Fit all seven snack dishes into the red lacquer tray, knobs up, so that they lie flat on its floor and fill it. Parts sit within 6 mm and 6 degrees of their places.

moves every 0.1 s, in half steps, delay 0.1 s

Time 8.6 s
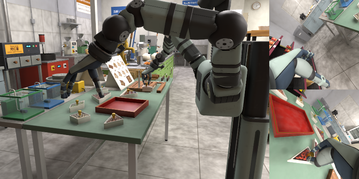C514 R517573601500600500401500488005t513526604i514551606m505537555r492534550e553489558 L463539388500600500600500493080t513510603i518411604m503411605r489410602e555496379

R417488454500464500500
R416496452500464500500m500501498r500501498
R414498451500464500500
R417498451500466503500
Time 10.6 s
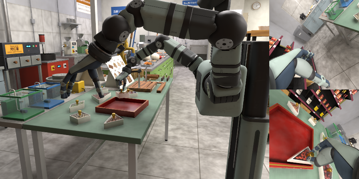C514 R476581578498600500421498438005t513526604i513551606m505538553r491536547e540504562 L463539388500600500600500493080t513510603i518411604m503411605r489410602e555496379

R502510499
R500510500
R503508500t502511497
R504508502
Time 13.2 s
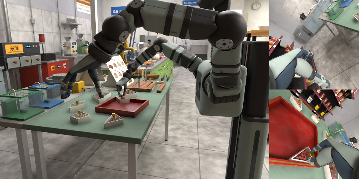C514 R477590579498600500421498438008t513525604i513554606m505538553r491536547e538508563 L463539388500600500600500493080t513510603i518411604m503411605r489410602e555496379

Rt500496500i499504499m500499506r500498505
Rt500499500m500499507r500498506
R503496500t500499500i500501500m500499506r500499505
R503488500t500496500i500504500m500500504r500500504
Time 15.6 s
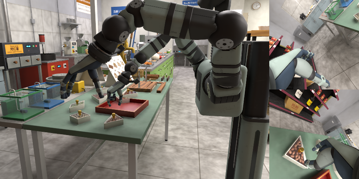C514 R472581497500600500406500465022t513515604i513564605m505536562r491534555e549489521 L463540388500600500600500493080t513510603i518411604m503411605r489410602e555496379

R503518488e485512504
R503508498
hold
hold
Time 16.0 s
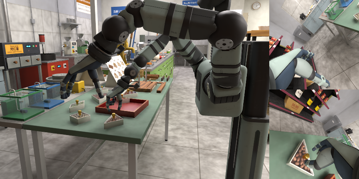C514 R472585492500600500406500465022t513515604i513564605m505536562r491534555e546491522 L463540388500600500600500493080t513510603i518411604m503411605r489410602e555496379

R501500502
Rt500502500i500499500
R500506503
R497514502t500506499i500494499m500500499r500500499e483514514
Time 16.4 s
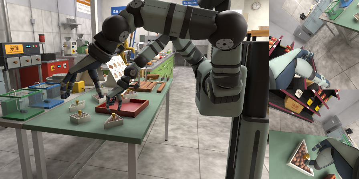C514 R471585492500600500406500465021t513516604i513563605m505536562r491534555e546491521 L463540388500600500600500493080t513510603i518411604m503411605r489410602e555496379

R496522501t500501500i500499500m500501500r500500501e476520522
R497526502498500501500e476520522 L502498503
R500522503t500503500i500498500m499500500r500499500e482516512
R503516500t500501500i500499500m500499500r500499500
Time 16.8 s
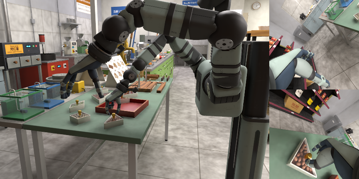C514 R470590493500600500406500465018t513518604i513562605m505537562r491534556e542494525 L463540388500600500600500493080t513510603i518411604m503411605r489410602e555496379

Rt500501500
Rt500505499i500495499m500500499r500501499
Rt499500500i500500501m500501500r500501500
Rt500504500i500496500r500501499
Rt500499501i500501501m500500501r500500501
Rt500503500i500497500
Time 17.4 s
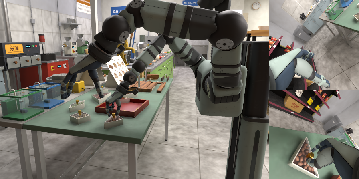C514 R470592492500600500406500465012t513522604i513558605m505537562r491534555e541496525 L463540388500600500600500493080t513510603i518411604m503411605r489410602e555496379

Rt500504500i500496500
Rt500505500i500495500
Rt500499500i500495500
Ri500495500
Ri500494500
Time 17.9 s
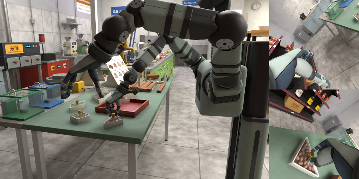C514 R470592492500600500406500465007t513525605i513554606m505536562r492534556e541496525 L463539388500600500600500493080t513510603i518411604m503411605r489410602e555496379

Rt500505499i500496499
Rt501510498i501493497m500500498r500500498
Rt501514497i502490496m500500497
Rt501512497r500500497
R501492502t501512497m500500497
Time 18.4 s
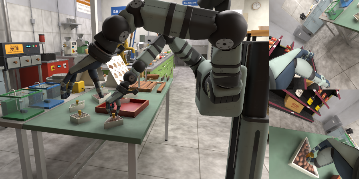C514 R470592492500600500406500465006t513525604i513550605m505537561r492534554e541496525 L463540388500600500600500493080t513510603i518411604m503411605r489410602e555496379

R501482502r500500498
R501462502m500500497r500500498
R504442502
R510428515500496500500i501489496m500500497r500500498
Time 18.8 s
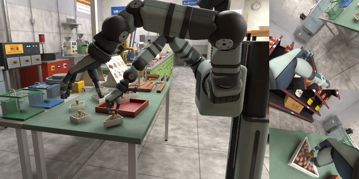C514 R470588492500600500406500465005t513526604i514551605m505537558r492534552e543494526 L462540388500600500600500493080t513510603i518411604m503411605r489410602e555496379

R520422538500490500500
R529436562500484500500m500500498r500501498
R538460580500480500500
R544482590500476500500m500501498r500501498
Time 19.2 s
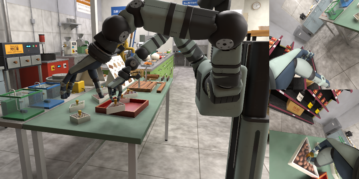C514 R474573500500600500409500459005t513525604i513551605m505537555r492534550e551485533 L463540388500600500600500493080t513510603i518411604m503411605r489410602e555496379

R544492593500474500500
R542498592500474500500
R544498590500476500500
R546498593502476499500r500501499
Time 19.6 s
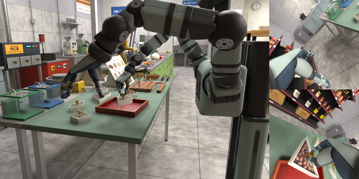C514 R483571519499600500418499443006t513525604i513551605m505538553r492535548e559482550 L463539389500600500600500493080t513510603i518411604m503411605r489410602e555496379

R545496595502474499500
R544496593499474498500
R544498593499476498500
R544502590500476500500
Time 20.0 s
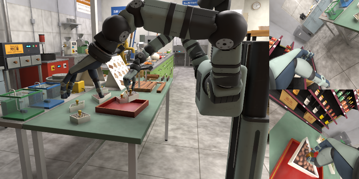C514 R493571539500600499430500428006t513525604i513551605m505538553r491536547e567483564 L463539388500600500600500493080t513510603i518411604m503411605r489410602e555496379

R545504592500476500500
R537514578502484499500
R526530556502492499500
R515536532500496500500
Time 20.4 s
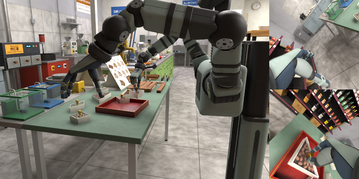C514 R502573558500600499442499418006t513525604i513551605m505538553r491536547e573486574 L463539389500600500600500493080t513510603i518411604m503411605r489410602e555496379

R507530512500498500500
R502516503
R503504500
hold
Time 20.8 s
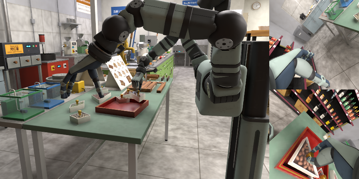C514 R503580562500600499444500417006t513525604i513551605m505538553r491536547e571489576 L463540389500600500600500493080t513510603i518411604m503411605r489410602e555496379

hold
hold
R502502499503500500500
R502504496503498500500
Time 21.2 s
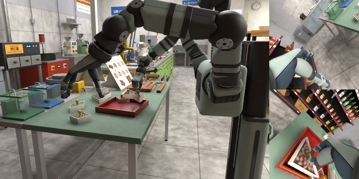C514 R504580562500600500444500417006t513525604i513551605m505538553r491536547e571489576 L463539389500600500600500493080t513510603i518411604m503411605r489410602e555496379

R502506496
R502508496
R502510499
R503510500
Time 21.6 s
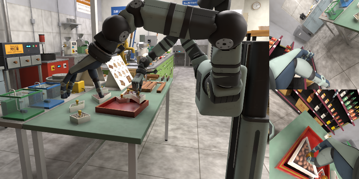C514 R503582561500600501445501417006t513525604i513551605m505538553r491536547e569489576 L463539389500600500600500493080t513510603i518411604m503411605r489410602e555496379

R503508500
R503508500
R504508502
R504508502
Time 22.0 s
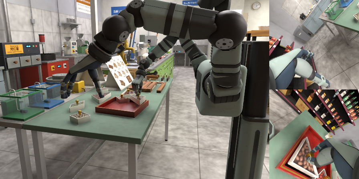C514 R504584561500600501445501417006t513525604i513551605m505538553r491536547e568490576 L463539389500600500600500493080t513510603i518411604m503411605r489410602e555496379

R504508502
R506508501
R506508501i502490497
R506506501
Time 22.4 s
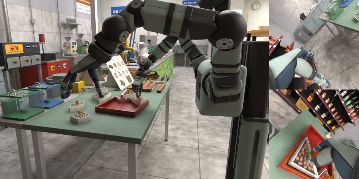C514 R504586561500600501445501417006t513525604i513551605m505538553r491536547e567490577 L463539389500600500600500493080t513510603i518411604m503411605r489410602e555496379

R504506502
R504508502
R504508502
R504508502
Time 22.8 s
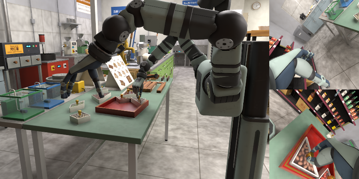C514 R505588562500600501445501417006t513526604i514551606m505538553r491536547e567491577 L463539389500600500600500493080t513510603i518411604m503411605r489410602e555496379

R504508502
R503504500
hold
hold
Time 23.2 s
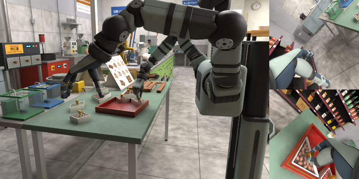C514 R505590562500600501444501417006t513526604i514551605m505538553r491536547e566492578 L463539389500600500600500493080t513510603i518411604m503411605r489410602e555496379

Rt501506498i501494498
Rt500501500i500499500
Rt500499500i500501500
hold
Rt500499500i500501500
Ri500501500
R503500500t500496500i500505500
Rt500496500i499505500m500499504r500499504
Rm500500505
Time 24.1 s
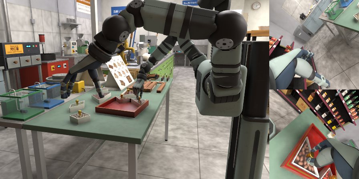C514 R505590562500600501445501417012t512522605i514555606m505538553r491536547e566492578 L463539389500600500600500493080t513510603i518411604m503411605r489410602e555496379

Rt500499500m500500505r500499504
Rm500500502r500499504
Rm500500502r500499504
R500494500t500499500i500502500m500500502r500499504
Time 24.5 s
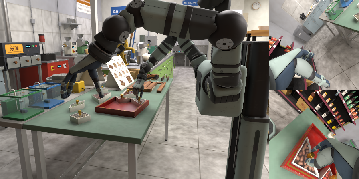C514 R505590562500600501445501417015t512520605i513558606m505537558r492534553e566492578 L463539389500600500600500493080t513510603i518411604m503411605r489410602e555496379

R501486502t500495500i500505500
R501472504m500500502
R498456514
R492452535500506500500m500499502
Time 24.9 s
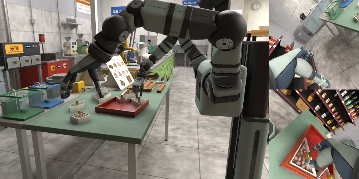C514 R505586563500600501445501417021t512516605i513563606m506537560r492534556e567491577 L463539389500600500600500493080t513510603i518411604m503411605r489410602e555496379

R483466565500518500500
R475482587500526500500
R471492598500530500500
R471498598498530501500
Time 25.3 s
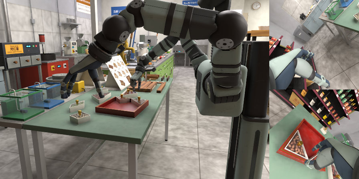C514 R500580577500600501433501425021t512515605i513563606m506536562r492534556e571491580 L463539388500600500600500493080t513510603i518411604m503411605r489410602e555496379

R472498596498532501500
R472498594501532502500
R471498592501530502500
R471498595500532500500
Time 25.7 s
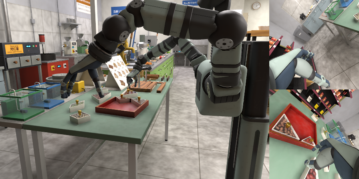C514 R494580598500600501418500443021t512515605i513563606m506536562r492534556e570498586 L463539389500600500600500493080t513510603i518411604m503411605r489410602e555496379

R471500595498532501500
R473504588500528503500
R479512576501520502500
R486516552500512500500
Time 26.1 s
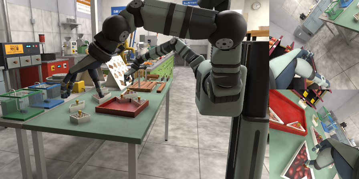C514 R488581618500600500408500462021t512515605i513563606m506536562r492534556e566507592 L463539389500600500600500493080t513510603i518411604m503411605r489410602e555496379

R491520527
R497516510
R501506502501500502500
hold
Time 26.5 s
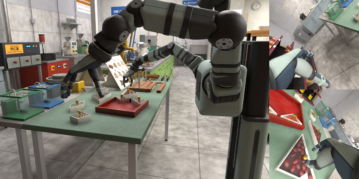C514 R486585624500600500406500465021t512515605i513563606m506536562r492534556e563515594 L463539389500600500600500493080t513510603i518411604m503411605r489410602e555496379

R503498498
hold
hold
R502506499
R502516499t501503500i500498500
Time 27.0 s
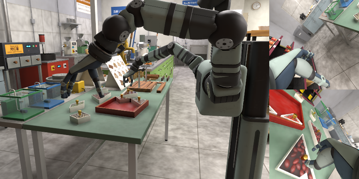C514 R486585624500600500406500465021t512515605i513563606m506536562r492534556e563515594 L463539389500600500600500493080t513510603i518411604m503411605r489410602e555496379

R502526499t501505499i501494499
R502530499t500502500i500497500
R503526500t500502500i500497500
R503518500t500506499i500494499m500500499r500500499
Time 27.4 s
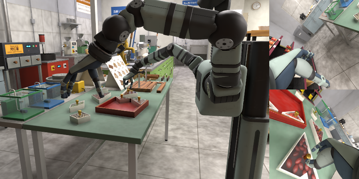C514 R486590624500600500406500465016t513519604i513559605m506536562r492534556e562517595 L463539389500600500600500493080t513510603i518411604m503411605r489410602e555496379

R503510498t500501500i499500500m500501500r500500499
Rr501500500
R502498499i500504500m500500501r500500501
Rt500501500i500498500
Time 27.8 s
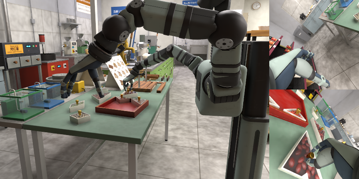C514 R486593624500600500406500465014t513521604i512558605m506537562r492534555e562518595 L463539389500600500600500493080t513510603i518411604m503411605r489410602e555496379

Rt500505500i500494500
Ri500495500
Rt500504500i500494500
Rt500499500i501494500
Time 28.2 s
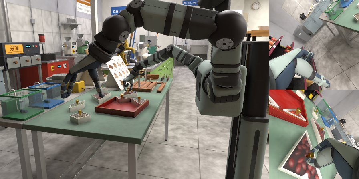C514 R486593624500600500406500465010t513523604i513555605m506536562r492534556e562519595 L463539389500600500600500493080t513510603i518411604m503411605r489410602e555496379

hold
Ri501496500
Rt501507499i501494498m500500499r500500499
Rt501513497i502489496m500500498r500500497
Rt501517495i502486494m500500497
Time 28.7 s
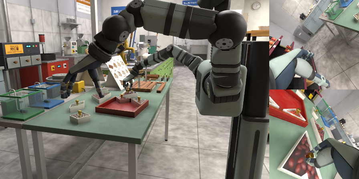C514 R486593624500600500406500465007t513523605i514549606m506536562r492534555e562519595 L463539389500600500600500493080t513510603i518411604m503411605r489410602e555496379

R502496499m500500497
R502486499i502485494m500500497r500500498
R502472499m500500497r500500498
R503448498r500500498
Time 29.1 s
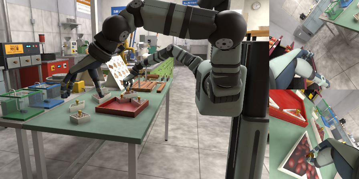C514 R486592624500600500406500465006t512524604i513549605m506537558r492534552e562518595 L463539389500600500600500493080t513510603i518411604m503411605r489410602e555496379

R501426492m500500497r500500498
R493418469500502500500
R485426443500504500500m500500498r500500498
R476448419502506499500m500500498r500501498
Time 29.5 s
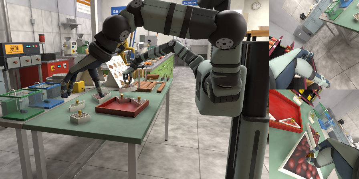C514 R485578620500600500406500466006t512524604i513549605m506537555r492534550e564511593 L463539389500600500600500493080t513510603i518411604m503411605r489410602e555496379

R470472404502506499500e494454461
R467488398500508500500
R469494400500508500500m500501499r500501499
R471496400500508500500
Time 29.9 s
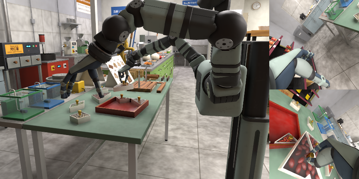C514 R477573600500600500404500472006t512524604i513549605m506537554r492535548e564500584 L463539389500600500600500493080t513510603i518411604m503411605r489410602e555496379

R470496398500506500500
R469496400500506500500
R469498400500508500500
R469500397498508501500
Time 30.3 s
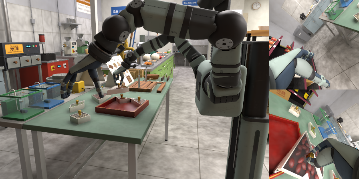C514 R470573579501600500403501477006t512524604i513549605m506538553r492536548e559494575 L463539389500600500600500493080t513510603i518411604m503411605r489410602e555496379

R471504403498506501500
R476516422500504500500
R482528443
R492530468
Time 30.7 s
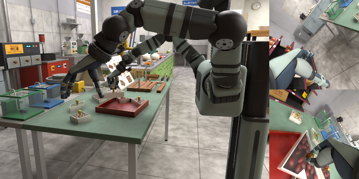C514 R464575560501600500402501481006t512524604i513549605m506538553r492536547e552493565 L463540388500600500600500493080t513510603i518411604m503411605r489410602e555496379

R501524492
R504512502
hold
hold
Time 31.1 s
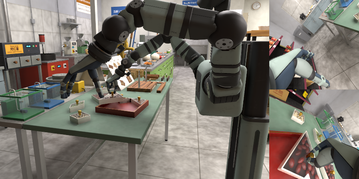C514 R463580557501600500402501481006t512524604i513549605m506538553r492536547e549495563 L463539389500600500600500493080t513510603i518411604m503411605r489410602e555496379

hold
hold
hold
R502494503
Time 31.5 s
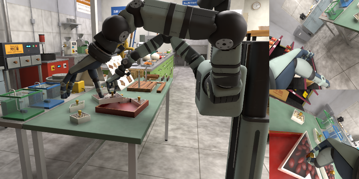C514 R463580557500600500402501481006t512524604i513549605m506538553r492536547e549495563 L463540388500600500600500493080t513510603i518411604m503411605r489410602e555496379

hold
hold
hold
R503498500501502502500
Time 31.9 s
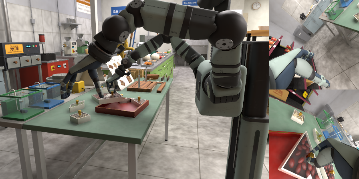C514 R463580557500600500402500481006t512524604i513549605m506538553r492536547e549495563 L463540388500600500600500493080t513510603i518411604m503411605r489410602e555496379

R500502500504502505500
R500506500
R503508500
R503508500
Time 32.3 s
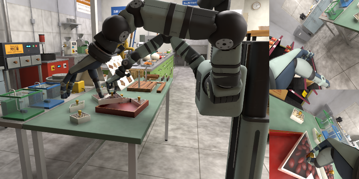C514 R463581557498600502402499482006t512524604i513549605m506538553r492536547e548495562 L463540388500600500600500493080t513510603i518411604m503411605r489410602e555496379

R503508500
R503508500
R503506500
R502506503
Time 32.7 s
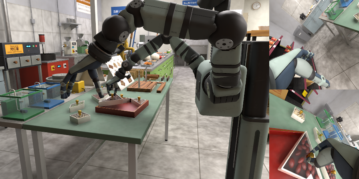C514 R463584557499600502402499482006t512524604i513549605m506538553r492536547e547496563 L463540388500600500600500493080t513510603i518411604m503411605r489410602e555496379

R501506504
R501506504
R501506502
R501506502
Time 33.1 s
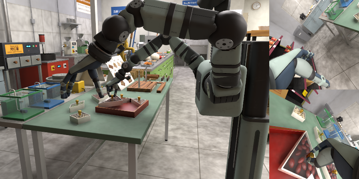C514 R462586558499600502402499482006t512524604i513549605m506538553r492536547e546497563 L463540388500600500600500493080t513510603i518411604m503411605r489410602e555496379

R501506502
R501506504
R501506504
R502506503
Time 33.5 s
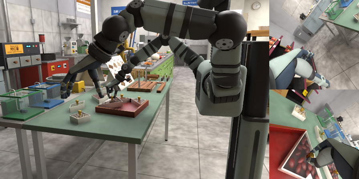C514 R462588558499600502402499482006t512524604i513549605m506538553r492536547e545499563 L463540388500600500600500493080t513510603i518411604m503411605r489410602e555496379

R501506502
R501506502
R501504502
hold
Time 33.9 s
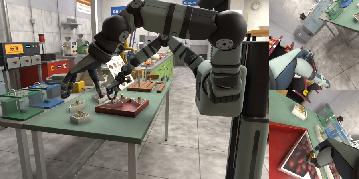C514 R462590559499600502402499482006t512524604i513549605m506538553r492536547e544500564 L463539388500600500600500493080t513510603i518411604m503411605r489410602e555496379

hold
R503500500t502511497i502490497
Rt500503499i500497499
Rt500499500i500501500
hold
Rt500499500
Ri500501500
Rt500497500i499503500
Rt500495500i499508500m500500502r500499503
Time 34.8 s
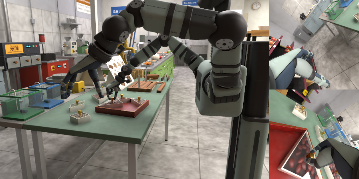C514 R462590559499600502402499482009t512522604i513551606m506538553r492536547e544500564 L463540388500600500600500493080t513510603i518411604m503411605r489410602e555496379

Rt501496500i500507500m500500504r500499504
Rt500499500i500504500m500499503r500498505
R501496502t500501500i500502500m499499506r500499505
R501488502t500498500i500504500m499499506
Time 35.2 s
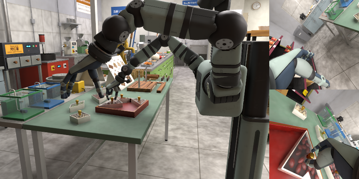C514 R462591559499600502402499482017t513518604i513558606m506537556r492534551e544500564 L463540388500600500600500493080t513510603i518411604m503411605r489410602e555496379

R504476502t500496500i500505500m500500502
R509456505500502500500t500497500m500500502r500500501
R517442512500504500500m500500502
R537438530498512501500m500500502
